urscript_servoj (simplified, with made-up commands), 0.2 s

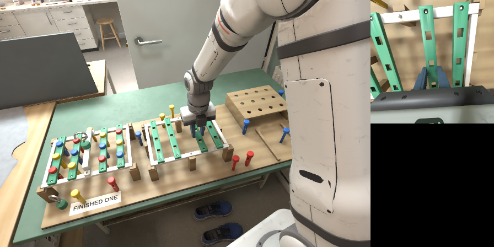R joints 5 26 119 0 35 9, 509 -38 104, 0 0 -100, -25 -97 0, 22. Torso joints 544. Base. Camera 104 221 632, 63 -33 -70, -49 -87 -3
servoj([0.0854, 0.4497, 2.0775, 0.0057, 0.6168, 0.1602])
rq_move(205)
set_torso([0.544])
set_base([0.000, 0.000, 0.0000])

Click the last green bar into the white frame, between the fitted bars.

servoj([0.0856, 0.4707, 2.0754, 0.0065, 0.6044, 0.1592])
rq_move(227)
set_base([0.000, 0.000, -0.0002])
